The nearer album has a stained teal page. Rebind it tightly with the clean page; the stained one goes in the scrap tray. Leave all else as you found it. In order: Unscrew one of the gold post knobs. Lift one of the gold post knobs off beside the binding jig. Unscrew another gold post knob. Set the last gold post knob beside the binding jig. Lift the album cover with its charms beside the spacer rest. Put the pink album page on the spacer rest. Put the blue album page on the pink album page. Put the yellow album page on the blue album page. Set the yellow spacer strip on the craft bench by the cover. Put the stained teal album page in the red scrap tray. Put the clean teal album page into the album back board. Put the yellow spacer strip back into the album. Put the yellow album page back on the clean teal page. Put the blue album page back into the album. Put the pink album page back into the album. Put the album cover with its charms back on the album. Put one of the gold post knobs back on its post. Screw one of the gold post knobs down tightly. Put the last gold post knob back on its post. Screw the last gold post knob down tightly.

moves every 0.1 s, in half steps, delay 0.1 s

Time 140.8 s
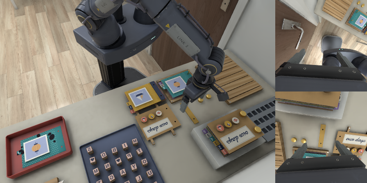C554 R556653343500600500417500444098e498547369 L576581468500600500430500428110e526522529

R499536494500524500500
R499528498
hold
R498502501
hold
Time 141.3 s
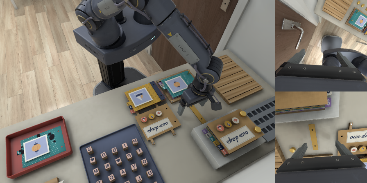C554 R556659342500600500409500458098e502551368 L575581468500600500430500428110e526522529

hold
R521500500499498498460
R540502498499498498460
R541514500500498500460
R527524499500498500500
R512518500500498500460
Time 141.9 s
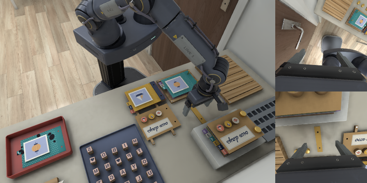C554 R563661341500600500410500457095e506555369 L576581468500600500430500428110e526522529

R502506499500500500460
R498498501499500498470
hold
hold
hold
